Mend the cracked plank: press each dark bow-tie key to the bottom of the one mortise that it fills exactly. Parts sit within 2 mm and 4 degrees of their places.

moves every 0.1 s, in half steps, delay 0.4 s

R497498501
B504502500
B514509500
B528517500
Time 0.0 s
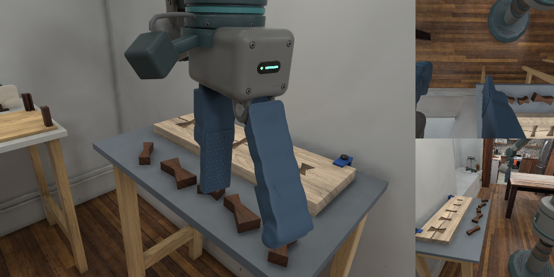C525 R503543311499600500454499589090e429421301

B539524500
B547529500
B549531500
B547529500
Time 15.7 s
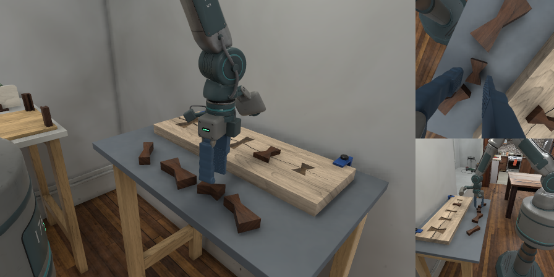C525 R508591396499600501553500585044e466445369

hold
R501498497
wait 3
R493512497
R488528496
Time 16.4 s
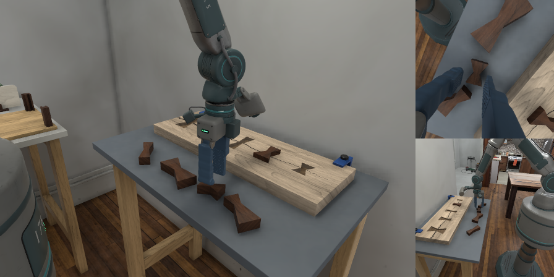C525 R508591395500600501553500585044e467445369

R488536496497500499500
R492536498
R497528499500500500500
R497520499
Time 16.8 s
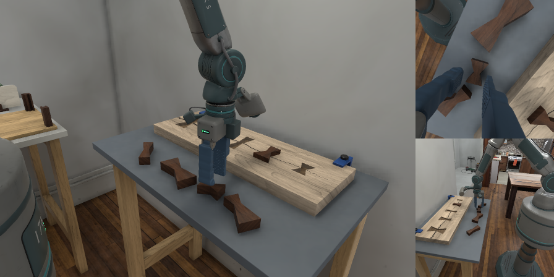C525 R507593395500600501553500585044e468446370

hold
hold
R499498498
R499498498500500500460
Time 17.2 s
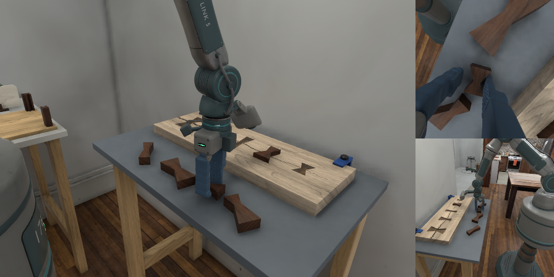C525 R506600395500600499553501585044e470451372

R499498498500500500460
R499498498500500500460
R499498498500500500460
R499498498500500500474
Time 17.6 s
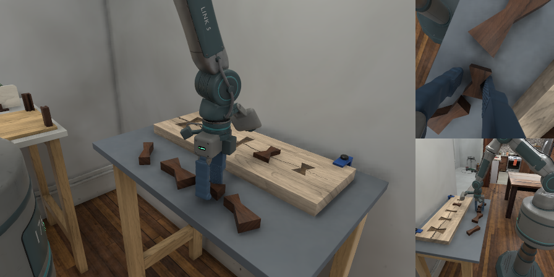C525 R506601395500600500553501585044e470451372

hold
hold
hold
hold
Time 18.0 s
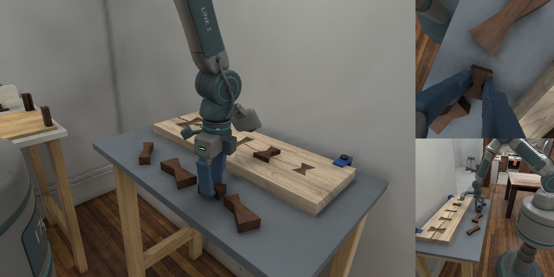C525 R506601395499600499553501585025e470451372

hold
R508474502502494499500
R523452507502484499500
R553440515500466500500
R579446523500450500500
R597458528500440500500
R601468529499434498500
R604476529500432498500
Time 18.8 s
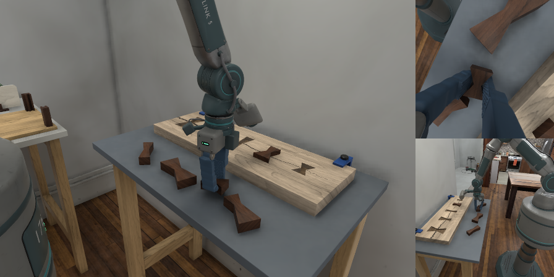C525 R510595396500600500546500589025e469448370

R605484529500432498500
R605490530500432498500
R602494531500432498500
R594500528501436498500
